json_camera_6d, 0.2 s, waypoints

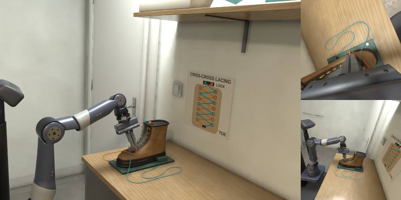R -81 216 1395, 35 93 8, -86 35 -37, 4. Base. Camera 642, 6 -98 -21
{"arm": {"position": [-0.081, 0.216, 1.395], "rotation": [0.374, -0.061, -0.925, -0.860, 0.350, -0.371], "gripper": 0.004}, "base": [0.000, 0.000, 0.000]}

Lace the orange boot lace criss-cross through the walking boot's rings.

{"arm": {"position": [-0.092, 0.215, 1.415], "rotation": [0.375, -0.059, -0.925, -0.860, 0.351, -0.371], "gripper": 0.000}, "base": [0.000, 0.000, 0.000]}
